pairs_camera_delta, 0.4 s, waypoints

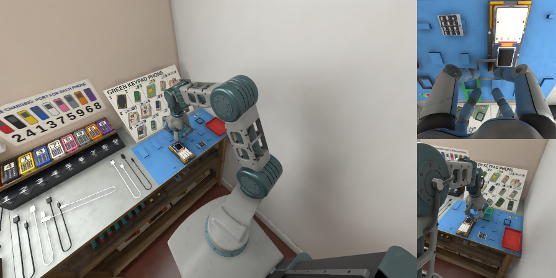R -159 -30 817, -12 55 83, -99 -10 -8, 43, tips 0 -32 157, 33 0 158, 0 30 157, -29 0 157. Base. Camera 666, 0 -65 -76

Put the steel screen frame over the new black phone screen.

position x=-14 y=+35 z=-22 rotation rx=-0.2 ry=-0.3 rz=-0.6 grip=-1 thumb thumb_x=+0 thumb_y=+2 thumb_z=+0 index index_x=-4 index_y=+0 index_z=-1 middle middle_x=+0 middle_y=+0 middle_z=+0 ring ring_x=-1 ring_y=+0 ring_z=+1 | base forward=+0 left=+0 turn_left=+0.0
